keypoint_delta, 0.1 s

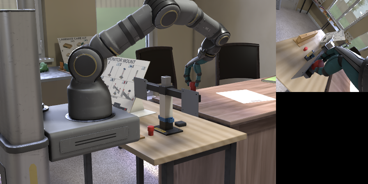R 205 281 1401, 0 100 0, -62 0 79, 21, tips 12 23 105, 20 56 105, 5 56 105. Base. Camera 514, 0 22 98, 100 2 0

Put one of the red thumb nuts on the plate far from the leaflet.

R501497500490500512509500489t501513497i500493498m500493497
